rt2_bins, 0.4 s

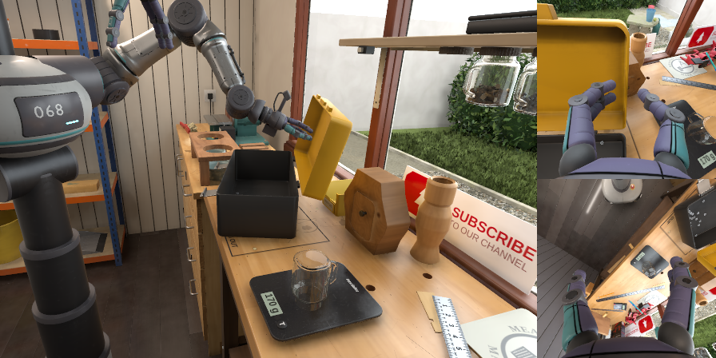R 325 23 467, 0 0 -100, 0 100 0, 83, tips 0 -50 96, 8 49 97, -8 49 97. L 465 358 280, 84 37 -39, 39 -92 -4, 22, tips 0 18 96, 8 -16 97, -8 -16 97. Camera 722 -346 462, -42 83 -37, 89 46 3

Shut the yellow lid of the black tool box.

0 128 128 128 128 128 128 0 128 128 128 128 128 128 128 128 128 132 129 127 124 118 139 183 128 128 128 128 127 128 128 126 128
